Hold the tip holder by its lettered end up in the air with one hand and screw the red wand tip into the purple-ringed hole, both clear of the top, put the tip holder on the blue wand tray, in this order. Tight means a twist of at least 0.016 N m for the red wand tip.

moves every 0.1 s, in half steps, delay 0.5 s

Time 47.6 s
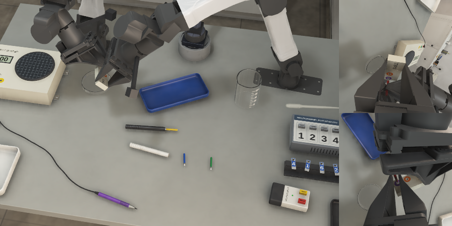C551 R459766509549577459491457410005 L452764496426567508434425504031

R502496501479518489500 L515516547594420535500
R504496502480516490500 L508510553594422535500
R504494502478516491500 L498506558595420533500
R504494502479514489500 L487502557591422531500
R502496501480514492500 L479496552582428527500
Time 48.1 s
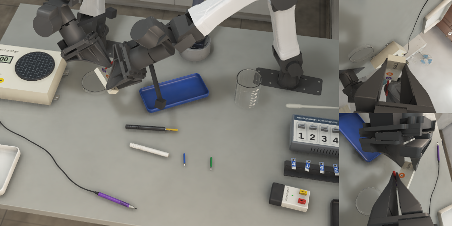C551 R459765510546570446480449417005 L458771499412548501463433436031

R498498499487512495510 L477490540562444523500
R501494498494502498500 L487486510519484512500
R504490500501492503500 L501484481472524499500
R503492497508486506500 L507486462437554489500
R502492496514484508500 L511478448418570483500
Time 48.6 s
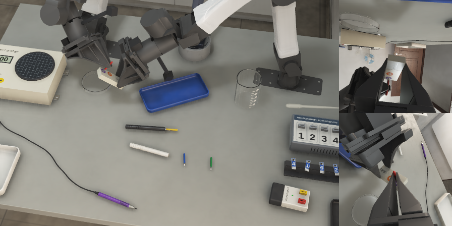C551 R458765510541557428465437430005 L460777512412537471532503405031

R503496497518482508500 L502462438408576481500
R504496500518482508500 L492450440404578480500
R504500502519482506500 L481452447406578476500
R502504501521482507500 L474454453407580474500
R502502501520480508500 L465452459404582475500
